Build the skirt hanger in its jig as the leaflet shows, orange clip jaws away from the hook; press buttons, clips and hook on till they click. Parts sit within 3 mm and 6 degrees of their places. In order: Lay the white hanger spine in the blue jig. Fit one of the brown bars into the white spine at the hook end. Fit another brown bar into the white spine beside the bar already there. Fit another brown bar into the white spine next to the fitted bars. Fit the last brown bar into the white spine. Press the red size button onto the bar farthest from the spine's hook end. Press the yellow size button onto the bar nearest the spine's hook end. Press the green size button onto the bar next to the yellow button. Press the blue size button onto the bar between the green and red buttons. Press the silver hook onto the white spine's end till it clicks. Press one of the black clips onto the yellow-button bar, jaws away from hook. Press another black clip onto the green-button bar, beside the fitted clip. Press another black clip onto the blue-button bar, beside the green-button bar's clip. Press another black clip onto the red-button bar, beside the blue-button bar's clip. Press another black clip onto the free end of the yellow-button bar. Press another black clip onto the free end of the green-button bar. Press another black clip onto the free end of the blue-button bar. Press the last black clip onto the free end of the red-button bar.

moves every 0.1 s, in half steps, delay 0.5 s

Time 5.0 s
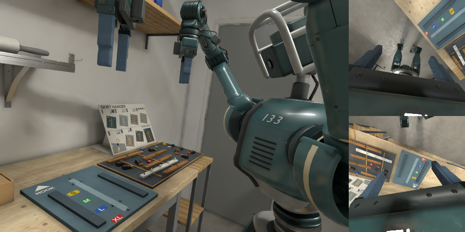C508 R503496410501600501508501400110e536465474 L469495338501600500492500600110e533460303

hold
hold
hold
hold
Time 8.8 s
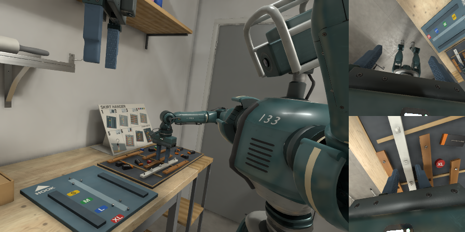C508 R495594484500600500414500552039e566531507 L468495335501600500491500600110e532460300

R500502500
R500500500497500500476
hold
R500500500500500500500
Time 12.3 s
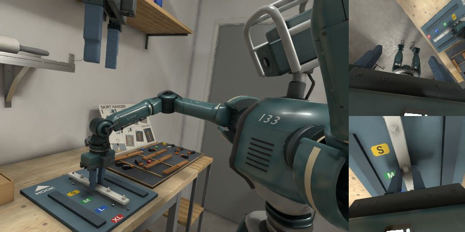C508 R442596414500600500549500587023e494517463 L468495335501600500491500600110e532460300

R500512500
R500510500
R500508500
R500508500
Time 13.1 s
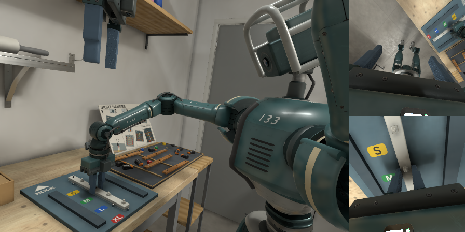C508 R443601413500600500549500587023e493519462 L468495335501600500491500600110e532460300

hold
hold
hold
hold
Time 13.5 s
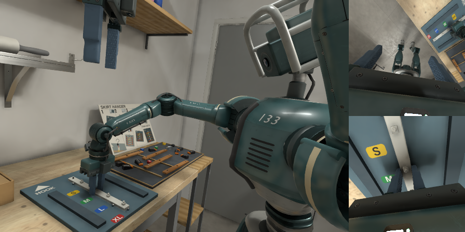C508 R443601413500600499549500587023e493520462 L468495335501600500491500600110e532460300

R500478500
R502452506500494500500
R502430532500478500500
R503426563500460500500
R505448595500450500500
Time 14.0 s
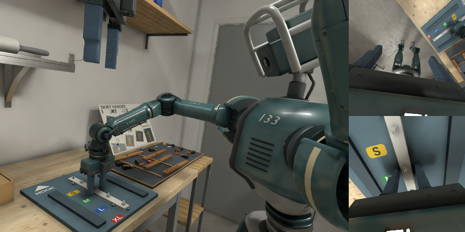C508 R442601413500600499549500587037e493520462 L468495335501600500491500600110e532460300

R508478615502446499500
R505492625502444499500e548500562
R506498626500444500500e550502558
R506500626500444500500
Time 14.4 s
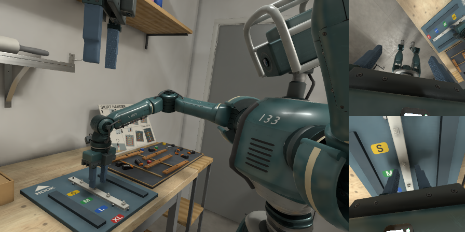C508 R443590418500600499538500592037e498514469 L468495335501600500491500600110e532460300

R506502626502444499500
R508502625502444499500
R508500625500444500500
R507500624500444500500
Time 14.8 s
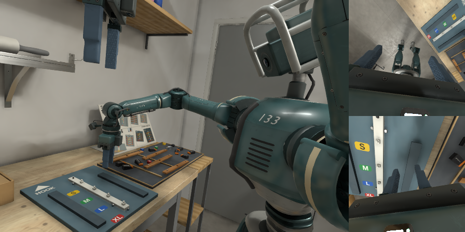C508 R444584443500600499498501600037e508513483 L468495335501600500491500600110e532460300

R507500624502444499500
R507506621503444500500
R507512611501448502500
R505522579500462500500
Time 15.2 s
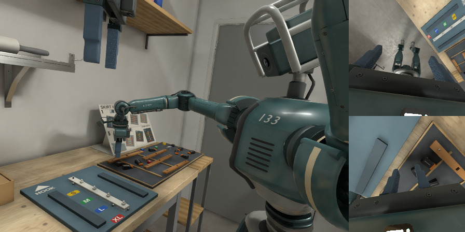C508 R446585475500600499452501588037e518516492 L468495335501600500491500600110e532460300

R503528546502476499500
R499520516
hold
R500500500
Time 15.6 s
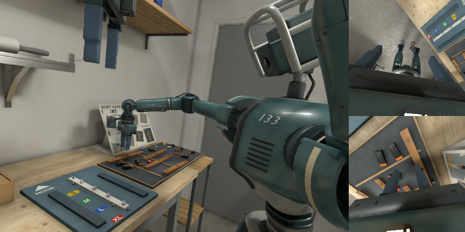C508 R447585498500600499424501565037e521519494 L468495335501600500491500600110e532460300

hold
R500502500
R498520497e495500494
R498538497
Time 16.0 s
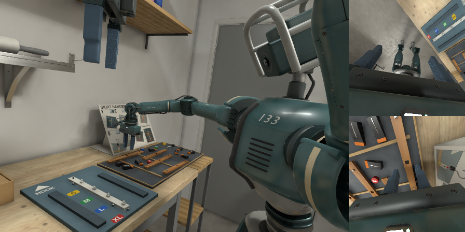C508 R447590507501600499415501553037e520521494 L468495335501600500491500600110e532460300

R496542498498498501500
R497540500
R499530498501500502500
R499516498
R501508502500500500500
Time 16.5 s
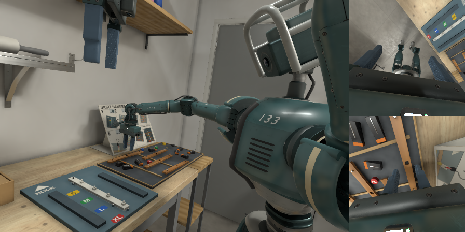C508 R447594507501600500415501553037e519522493 L468495335501600500491500600110e532460300

hold
R500500500
R500498500500500500475
hold
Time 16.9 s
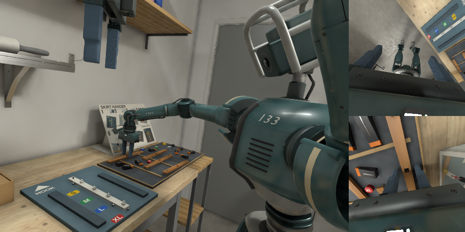C508 R447600507500600500415500552037e517525492 L468495335501600500491500600110e532460300

R500500500
hold
hold
hold
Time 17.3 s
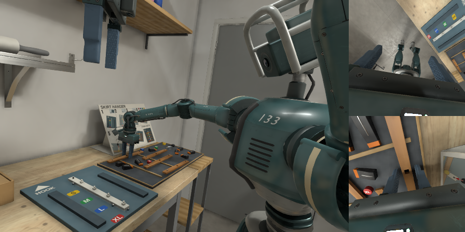C508 R447601507500600499415501552037e517525492 L468495335501600500491500600110e532460300

hold
hold
hold
hold
R500478500
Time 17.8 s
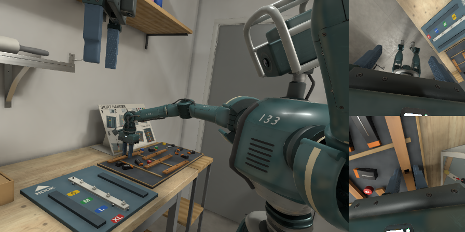C508 R447601507500600499415500552022e517525492 L468495335501600500491500600110e532460300

R499456496
R494436472
R486428445
R477448417500498500500
R472474395
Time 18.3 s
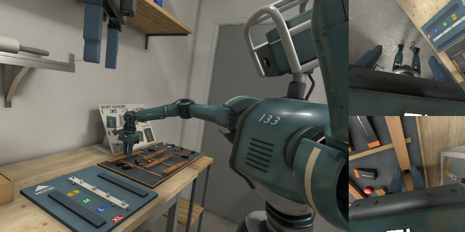C508 R447598507500600499415500552021e518524492 L468495335501600500491500600110e532460300

R469490385e466486473
R468498383500498500500e458488465
R469500385e457494460
R471500386e455492454
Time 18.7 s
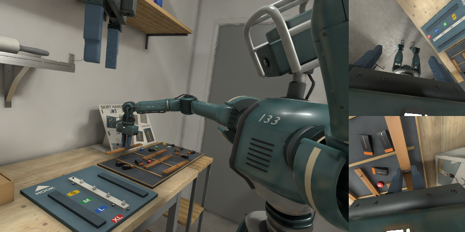C508 R443586493500600500414500552021e518519492 L468495335501600500491500600110e532460300

R469500385497498500500
R471500384
R471502386500498500500
R469502385
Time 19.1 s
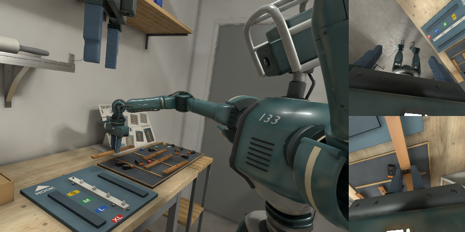C508 R437585470500600500414500551021e510516485 L468495335501600500490500600110e532459300

R471510391
R474522401498498501500
R484532437
R492538470
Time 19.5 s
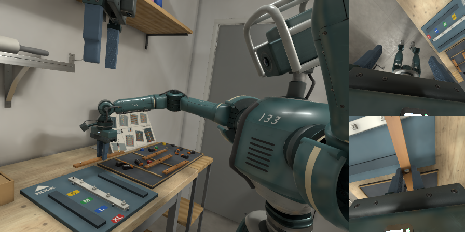C508 R430585441501600500413501550021e499516472 L468495335501600500491500600110e532459300

R498524494
hold
hold
R497510500502500499500
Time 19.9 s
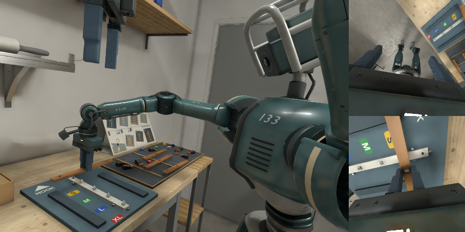C508 R426589424501600499413501549021e491519457 L468495335501600500491500600110e532459300

R496520501
R498522501
R498518501
R500516500
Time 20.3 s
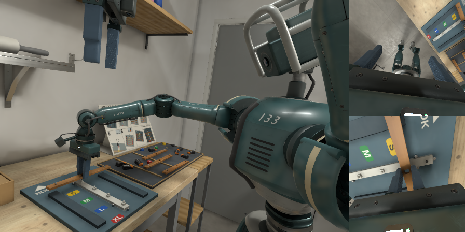C508 R426592423500600499413501549021e491521456 L468495335501600500491500600110e532459300

R500514500500498500500
R500510500
hold
hold
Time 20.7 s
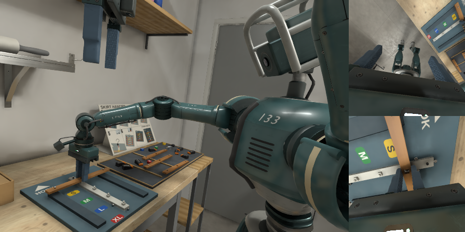C508 R425597423501600500413501549021e490524454 L468495335501600500491500600110e532459300

R500500500500500500514
hold
hold
hold
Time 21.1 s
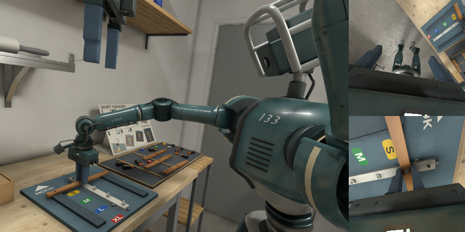C508 R425599423501600500412501548021e490525454 L468495335501600500491500600110e532459300

hold
hold
R500478500
R504454505
R524438527
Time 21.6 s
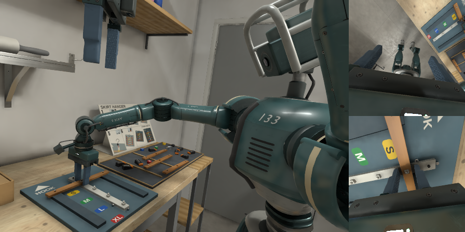C508 R425599423501600500412501548035e490525454 L468495335501600500491500600110e532459300

R543436553
R561456576e552460594
R572482591
R578496594
R578500594
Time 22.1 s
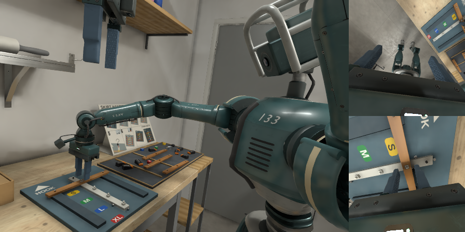C508 R428588427501600500412501548035e492520459 L468495335501600500491500600110e532459300

R578500594
R579500596499502498500
R578502594
R579502596
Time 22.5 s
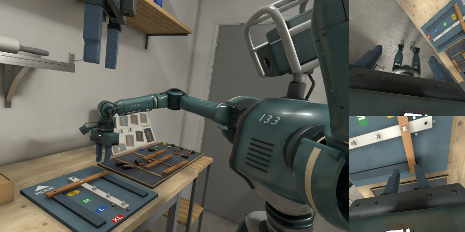C508 R442584444500600500412500548035e506514481 L468495335501600500491500600110e532460300

R578500594
R576500595
R576502595
R576502593
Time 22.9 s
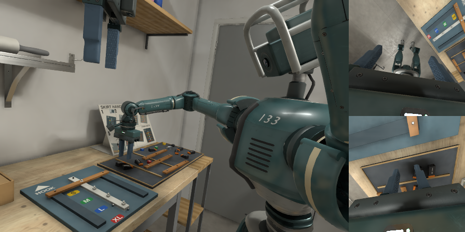C508 R459584465500600499413501549035e526516497 L468495335501600500491500600110e532460300

R575506591
R570512585e578528503
R548524559e553524500
R523532530
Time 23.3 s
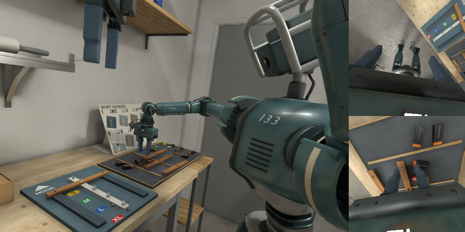C508 R476584486500600499413501549035e549522506 L468495335501600500491500600110e532460300

R510522513
hold
hold
hold
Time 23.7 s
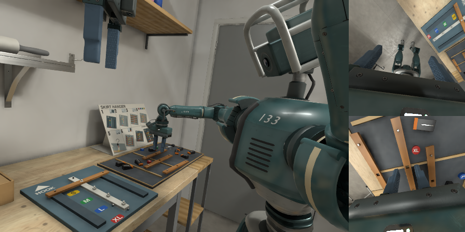C508 R491587504500600499413501549035e565528507 L468495335501600500491500600110e532460300

R499520498
R497540500
R498544501503500500500
R499540498
R500530497
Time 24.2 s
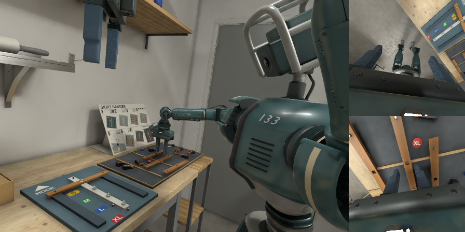C508 R492590505501600499413501549035e567529507 L468495335501600500491500600110e532460300

R500516500
R500508500
R500502500
hold
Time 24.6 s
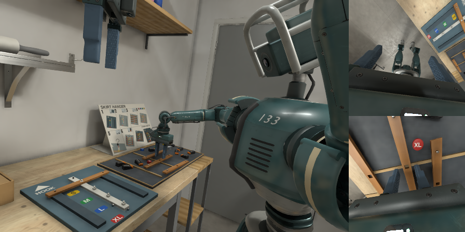C508 R492598505501600500413500549035e565528507 L468495335501600500491500600110e532460300

R500500500500500500477
hold
hold
hold
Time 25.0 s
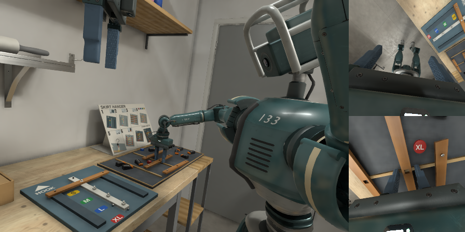C508 R492601505501600500413500549035e564527507 L468495335501600500491500600110e532460300

hold
hold
hold
hold
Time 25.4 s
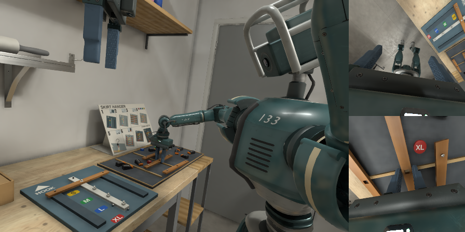C508 R492601505500600500413500549022e564527507 L468495335501600500491500600110e532460300

R500476500
R498452497
R485432474
R470426448
R453446420
R443474400
R440490392
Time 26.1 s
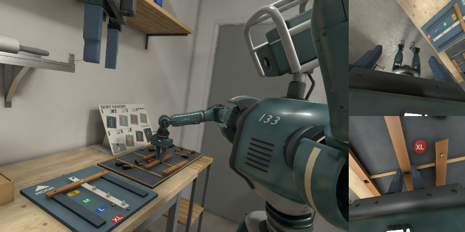C508 R491598505500600500413500549021e565528507 L468495335501600500491500600110e532460300

R438498394498500501500
R438500394e404468470
R439500391e401464463
R438498394e401472453
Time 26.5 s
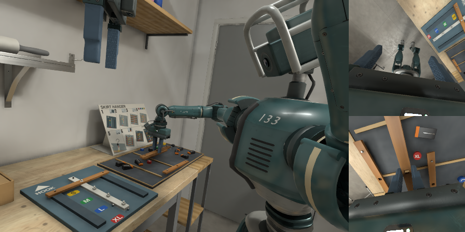C508 R484585491501600501413500549021e554524507 L468495335501600500491500600110e532460300

R439500391e400480443
R439500391e408480437
R439500391e411484427
R438500394e419490421
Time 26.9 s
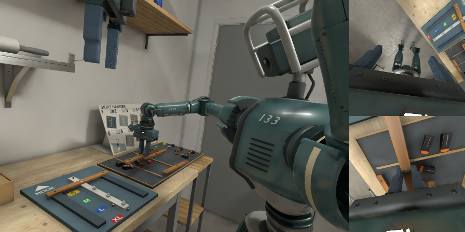C508 R469584465501600501413500549021e533517501 L468495335501600500491500600110e532459300

R439502395
R441512397
R448524406
R466536440
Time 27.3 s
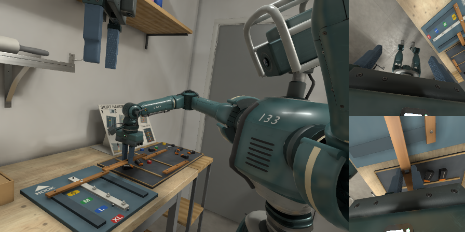C508 R457584443501600501413501549021e512513486 L468495335501600500491500600110e532459300

R487540477
R496528498
hold
hold
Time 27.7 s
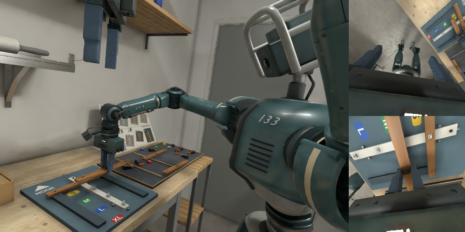C508 R442587418501600501413501549021e496514466 L468495335501600500491500600110e532460301

hold
hold
hold
R501500502499500498500
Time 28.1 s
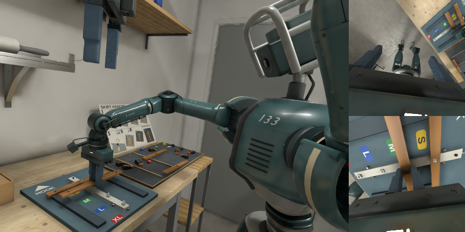C508 R440593415501600500413501549021e494517463 L468495335501600500491500600110e532460301

hold
hold
hold
R498510501
R498520501503500500500
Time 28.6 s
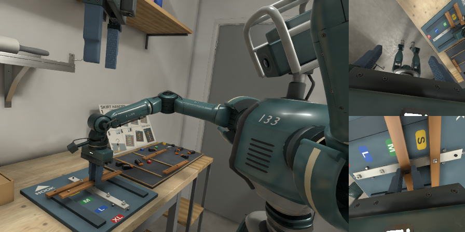C508 R440593415501600500413501549021e494517463 L468495335501600500491500600110e532460301

R500520500
R499518498
R499516498
R500516500
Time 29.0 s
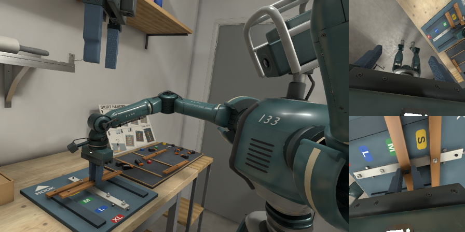C508 R441593415501600500413501549021e494518463 L468495335501600500491500600110e532460301

hold
hold
hold
R500500500500500500514
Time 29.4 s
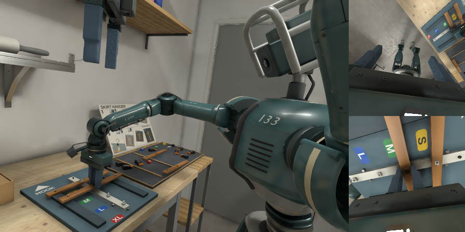C508 R440597415501600501413501549021e493520462 L468495335501600500491500600110e532460300

hold
hold
hold
hold
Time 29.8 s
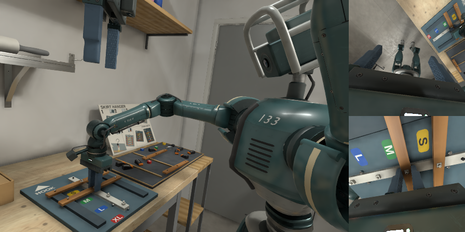C508 R440599415501600501413501549021e493520462 L468495335501600500491500600110e532460301

hold
hold
hold
hold
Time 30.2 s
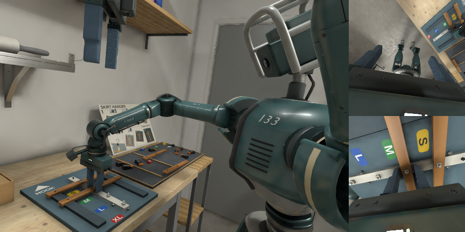C508 R440599415501600501413501549035e493520462 L468495335501600500491500600110e532460301

hold
R500478500
R505452504
R524434525498500501500
R549434551e544458570
R569454573498500501500e560470588
R583480588498500501500e578486599
R588496591
R588502591500500500500
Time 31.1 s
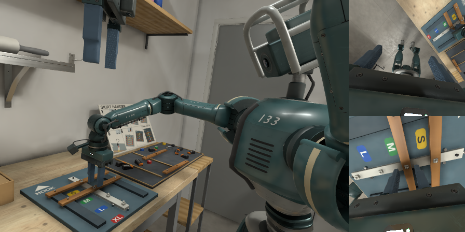C508 R443590417501600501413500549035e496516466 L468495335501600500491500600110e532460301

R588502591498500501500
R589502593
R589500593500500500500
R586502593500500500500
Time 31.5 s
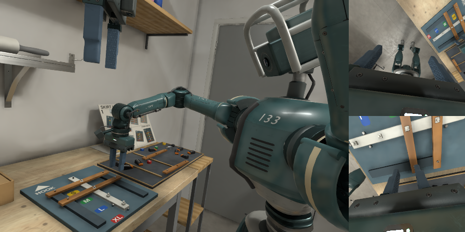C508 R459584435499600500413499549035e512512487 L468495335501600500491500600110e532460300

R586502593498500501500
R588500591
R589500593500500500500e638558499
R588502594501500502500
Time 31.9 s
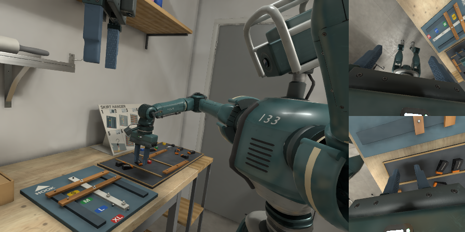C508 R479584455497600498413499549035e538518503 L468495335501600500491500600110e532460300

R584508589
R580514585500500500500
R556526560
R531534534e536512485
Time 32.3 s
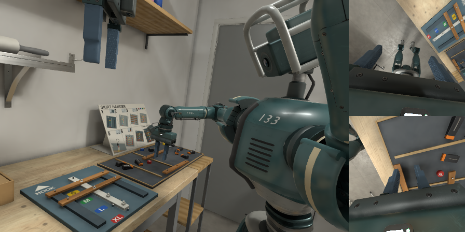C508 R498584475496600497413498549035e569530507 L468495335501600500491500600110e532459300

R510522513
R502508503
hold
hold
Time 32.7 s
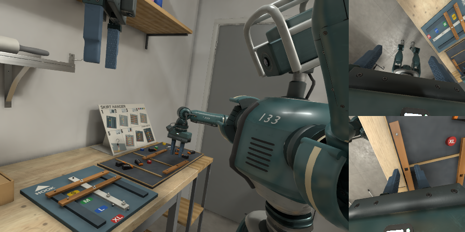C508 R515588493494600496413497549035e592537501 L468495335501600500490500600110e532459300

R497520500
R497538500
R500544500503500500500
R500540500e499506498
R500528500
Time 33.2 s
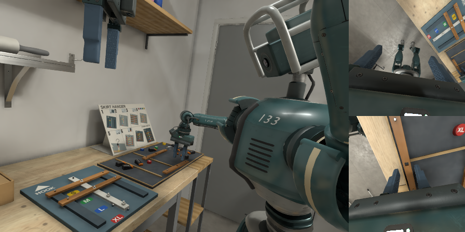C508 R516590494494600497413497549035e594538500 L468495335501600500491500600110e532460300

R500518500
hold
R500502500
R500500500500500500477
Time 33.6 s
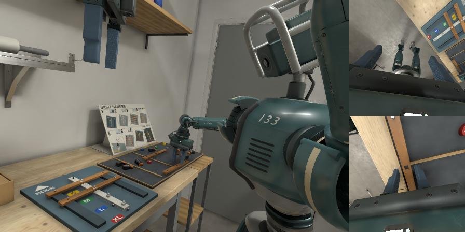C508 R515599494495600498413496549035e593538500 L468495335501600500491500600110e532460300

hold
hold
hold
hold
